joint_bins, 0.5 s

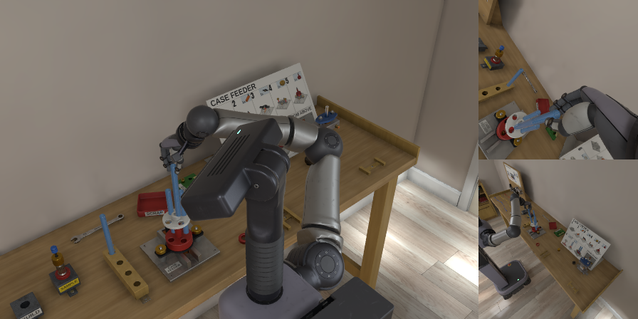R joints 132 46 85 105 -85 -81 50, 479 -78 323, 4 1 -100, 98 18 4, 9, tips 14 27 105, 20 50 105, 5 47 105, -9 35 48. Torso joints 722. Base. Camera -403 395 1079, 63 -49 -60, -63 -78 -3

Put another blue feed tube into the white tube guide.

128 129 127 129 128 129 128 0 127 128 128 128 128 128 128 128 128 128 128 128 128 128 128 128
